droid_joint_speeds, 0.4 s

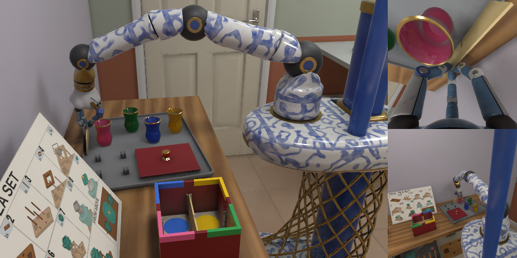R joints 6 65 4 48 -22 60 0, 725 -113 64, 13 -27 -95, 99 11 11, 0, tips 0 -11 145, 5 2 146, -5 2 146. Torso joints 584. Base. Camera 513 977 584, -12 -88 -46, -99 13 0

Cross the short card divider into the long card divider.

[0.00, -0.13, 0.01, -0.04, 0.02, 0.16, -0.05, 0.78, 0.000, 0.000, 0.000, 0.000, 0.000, 0.000, 0.000, 0.000, 0.000, 0.000, 0.000, 0.000, 0.000]
